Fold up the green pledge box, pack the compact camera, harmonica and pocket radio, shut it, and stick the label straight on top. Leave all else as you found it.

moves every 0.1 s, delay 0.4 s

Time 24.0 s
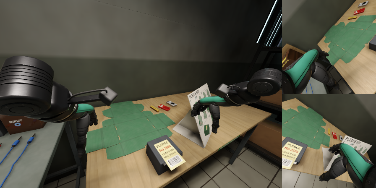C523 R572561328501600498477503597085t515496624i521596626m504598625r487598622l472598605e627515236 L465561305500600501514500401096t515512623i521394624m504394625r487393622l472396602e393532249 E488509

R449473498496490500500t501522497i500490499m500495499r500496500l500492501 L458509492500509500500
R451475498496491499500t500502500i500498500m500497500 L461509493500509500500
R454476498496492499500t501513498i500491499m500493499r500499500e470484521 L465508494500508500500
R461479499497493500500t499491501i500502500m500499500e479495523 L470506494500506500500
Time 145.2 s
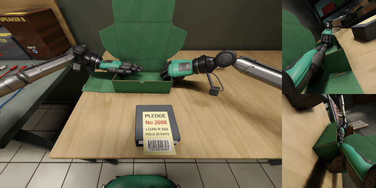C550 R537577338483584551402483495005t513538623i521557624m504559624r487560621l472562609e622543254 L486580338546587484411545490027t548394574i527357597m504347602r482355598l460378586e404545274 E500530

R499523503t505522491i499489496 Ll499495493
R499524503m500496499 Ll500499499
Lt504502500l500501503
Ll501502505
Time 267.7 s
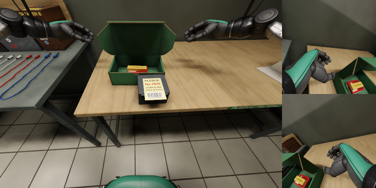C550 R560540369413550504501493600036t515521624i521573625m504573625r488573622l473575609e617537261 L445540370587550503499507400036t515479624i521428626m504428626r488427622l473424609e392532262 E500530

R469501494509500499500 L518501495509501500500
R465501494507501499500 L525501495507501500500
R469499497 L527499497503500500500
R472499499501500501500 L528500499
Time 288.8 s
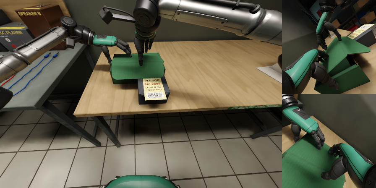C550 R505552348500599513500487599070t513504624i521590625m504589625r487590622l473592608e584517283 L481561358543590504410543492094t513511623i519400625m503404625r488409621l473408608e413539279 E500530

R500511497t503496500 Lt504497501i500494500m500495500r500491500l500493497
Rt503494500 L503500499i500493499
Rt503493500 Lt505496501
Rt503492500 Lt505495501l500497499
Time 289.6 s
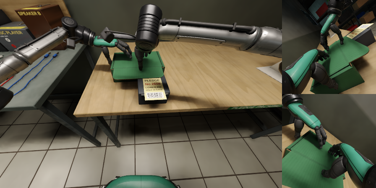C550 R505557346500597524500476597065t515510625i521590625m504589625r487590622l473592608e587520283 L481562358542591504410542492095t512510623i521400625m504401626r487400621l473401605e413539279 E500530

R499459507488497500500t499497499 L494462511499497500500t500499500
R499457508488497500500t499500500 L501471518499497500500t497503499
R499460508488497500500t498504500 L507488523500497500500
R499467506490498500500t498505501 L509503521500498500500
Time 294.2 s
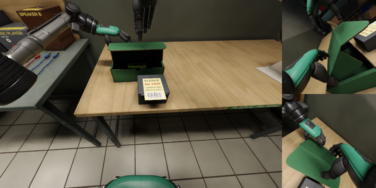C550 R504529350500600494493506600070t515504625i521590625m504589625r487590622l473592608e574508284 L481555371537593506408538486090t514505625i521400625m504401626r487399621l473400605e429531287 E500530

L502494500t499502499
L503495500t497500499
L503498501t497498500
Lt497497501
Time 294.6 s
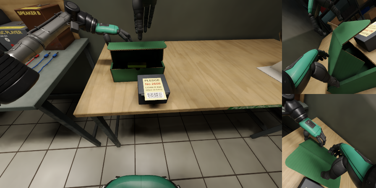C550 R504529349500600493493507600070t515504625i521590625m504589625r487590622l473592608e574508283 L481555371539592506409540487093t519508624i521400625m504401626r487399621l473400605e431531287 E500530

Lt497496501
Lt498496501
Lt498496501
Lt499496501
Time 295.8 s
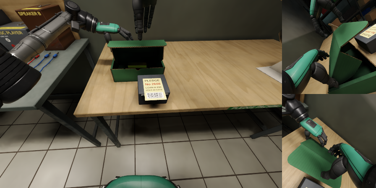C550 R504529349500600494493506600070t515504625i521590625m504589625r487590622l473592608e574508283 L483553371541591506410541487091t514506625i521400625m504401626r487399621l473400605e432530287 E500530

L501507500
L501511500t500498500
L501512500
L501513501t501498500
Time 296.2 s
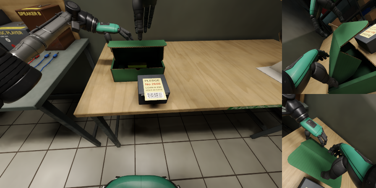C550 R504529349500600494493506600070t515504625i521590625m504589625r487590622l473592608e574508283 L483553371541591506410541487091t514506625i521400625m504401626r487399621l473400605e433530287 E500530

L500513502t502499500
L500513502t503499500
Lt503500500
Lt504500500
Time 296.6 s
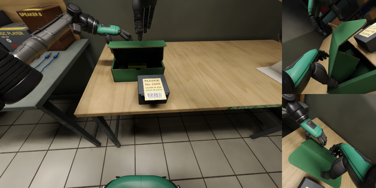C550 R504529350500600494493506600070t515504625i521590625m504589625r487590622l473592608e574508284 L483555372540591507409540488090t513505624i521400625m504401626r487399621l473400605e432531288 E500530

Lt504501500
Lt505501500
Lt505502500
Lt505502501
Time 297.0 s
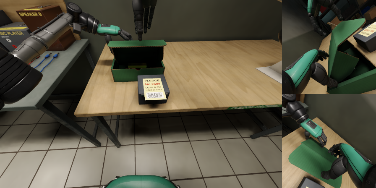C550 R504530350500600494493506600070t515504625i521590625m504589625r487590622l473592608e574508284 L483555372539592507409539488089t513504624i521400625m504401626r487399621l473400605e432531288 E500530

R502501502503501500500 Lt506502501
R507502502509502500500
R508506501510502500500 Lt506502500
R504510499 Lt507503499
R500513499
R500515501 Lt507503499
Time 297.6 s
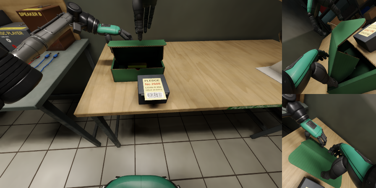C550 R504529350500600495494505600070t515504625i521590625m504589625r487590622l473592608e575508284 L483555372539592507409539488090t513505625i521400625m504401626r487399621l473400605e433531288 E500530

R500516502 Lt508504499
R500516503
R499515505
R499515507t500501500 Lt508504500
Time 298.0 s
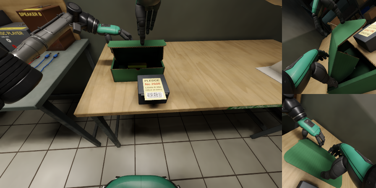C550 R506533349500600505495495600070t515504625i521590625m504589625r487590622l473592608e580510283 L483555372539592507409539488090t513505625i521400625m504401626r487399621l473400605e432531288 E500530

R499512507 Lt509504500
R500507505t500503500
hold
Rt500504500
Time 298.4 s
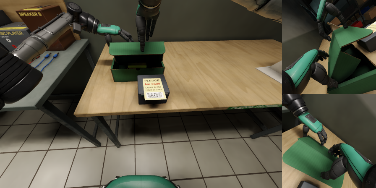C550 R506539350500600504495496600072t515502624i521590625m504589625r487590622l473592608e581513284 L483555372539592507409539488091t513506624i521400625m504401626r487399621l473400605e433531288 E500530

Rt500504500 Lt510505498
R499503504t500505500
R498505507
R498509509499500500500
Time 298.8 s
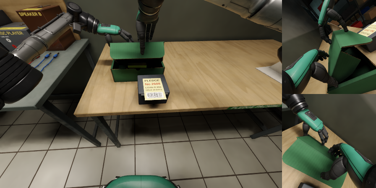C550 R506542351500600504495496600072t515502624i521590625m504589625r487590622l473592608e581515284 L483555372539592507409539488090t514505625i521400625m504401626r487399621l473400605e433531288 E500530

R499511511e497501501 Lt511504499
R499511512 Lt511504500
R499510513
R499510513t501505501 Lt512504500
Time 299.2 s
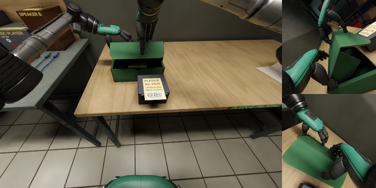C550 R506543352500600504495496600071t515503624i521590625m504589625r487590622l473592608e580515284 L483555372539592507409539488091t514506624i521400625m504401626r487399621l473400605e433531288 E500530

R499508513t501506501
R499508510
R500510505498500500500t501507501
R500511501499500500500t501508501 Lt512505499
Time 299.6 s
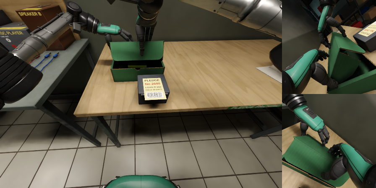C550 R506546356500600503495497600072t514502624i521590625m504590625r487590622l473592608e578516285 L483555372539592507409539489091t514506624i521400625m504401626r487399621l473400605e433531288 E500530

R500510499504500500500 Lt513505499
R500510499505500500500t501507500i500498500m500498500r500496500l500496501
Rt501509500i500496500m500497500r500494500l500495501
Lt514505498
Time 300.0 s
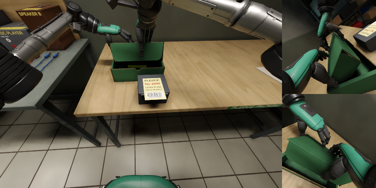C550 R505549359500600502495498600073t515501624i521590625m504589625r487590622l473592608e577517286 L483555372539592507409539489091t514506625i521400625m504401626r487399621l473400605e433531288 E500530

Ri500497500
Ri500498500 Lt514505498
Rr500500499
R500505500501501500500t500509501
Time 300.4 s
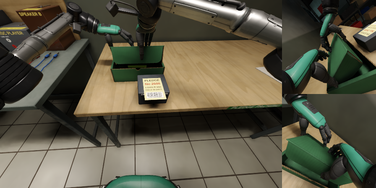C550 R505551358500600507495493600073t515501624i521589625m504590625r487587622l473588609e579519286 L483555372539592507409539489091t514506625i521400625m504401626r487399621l473400605e433531288 E500530

R500508498503501501500t500507501i500500501m500499501 Lt514505499
R500510497505500501500t501506501r500499500
R500510496505500500500t501507500i500499500 Lt515505499
R500510495504500500500t501509501i500497500m500497500
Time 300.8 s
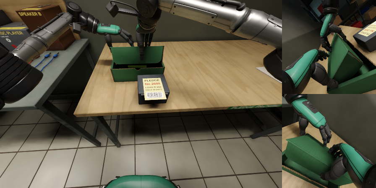C550 R505551358500600508495492600073t515500624i521589625m504590625r487586622l473587609e579519286 L483555372539592507409539489091t514506624i521400625m504401626r487399621l473400605e433531288 E500530

R500511495504500500500m500496500
R500509496503500500500m500495500
R500507498t501507500i500495500
Rm500494500
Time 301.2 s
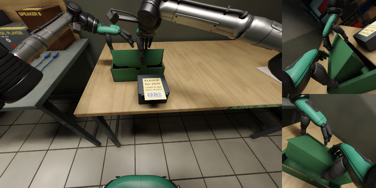C550 R505553357499599516495484599074t515501624i521590626m504591625r487585621l473587609e583520285 L483555372539592507409539489091t514507624i521400625m504401626r487399621l473400605e433531288 E500530

hold
hold
R500505499 L497497503498498497500t515510496i500496499m500494499r500495500l499496498
R500505498499500500500 L493483503t515512496i500495499m500493500r500494500l499495497
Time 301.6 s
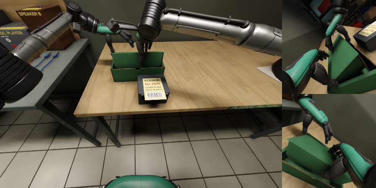C550 R506555356499598522495478597073t515503625i521591626m504592625r487586621l473587609e585521284 L483555372539592507409539489091t515506624i521400625m504401626r487399621l473400605e433531288 E500530

R500504498i499496500e501497499 L487474498499495497500t500506498
R500504498t500507500m500496500r500499500 L481476489499492500500t490499501i500498500m500498500
R499504497500501501500 L475485483498488502500t488496502
R500505497 L476493480497485503500
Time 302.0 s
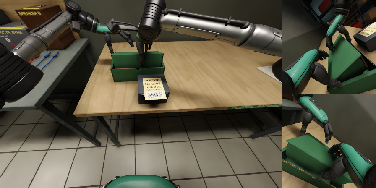C550 R506555355499598522495478597073t515502624i521590625m504591625r487585621l473587609e585521283 L482553372539592506409540487096t527513622i521397625m504397625r487396622l472399604e433530288 E500530

R500506497500500500500 L477498478496483504500t496498501e449500469
R500506497501500500500t500505500i500498500m501496500 L478499477496482505500
R500506497t500504500i500499500m501497500 L478498476497482505500
Rt500503500r500499500 L478499477497482504500
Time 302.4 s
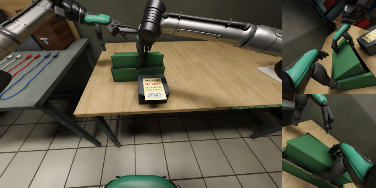C550 R506556355499597524495476597072t514503624i521589625m504592625r487585621l473587609e586521283 L474545367536593510411538474096t518514622i521395624m504394625r487394622l472398604e419530283 E500530

R500504498t500503501i500499501r500499500 L478498478497483504500
Rt500502501 L478499479496483505500
L484499485497488504500
Rt500506500i500495500m500494500 L493500493
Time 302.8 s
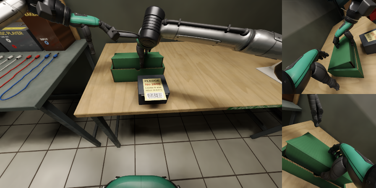C550 R506558354499596526495474596074t514502624i521590625m504592625r487586621l473587609e587521283 L464544358526595514419530450096t515513623i521396625m504394625r487394622l472398604e399529270 E500530

Rt500507500 L499501499499499500500
hold
hold
R500503499498500500500
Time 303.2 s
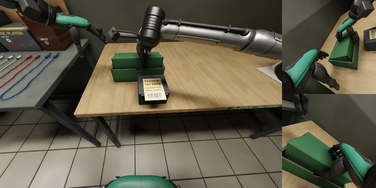C550 R506558354499597526495474596074t514502625i521591626m504592625r487586621l473587609e587522283 L456544351518597515430524433096t515512623i521396625m504394625r487394622l472398604e390527259 E500530

R500501497493500500500t500503500i500498500m500497500
R500499495489500500500t500499500i500501500m500501500r500501500
R500499495488500500500t500498500l500501500
R500499496490500500500t500499500i500501500m500501500r500502500
R500500496493500499500t500498500i500502500m500501500r500503500l500503500
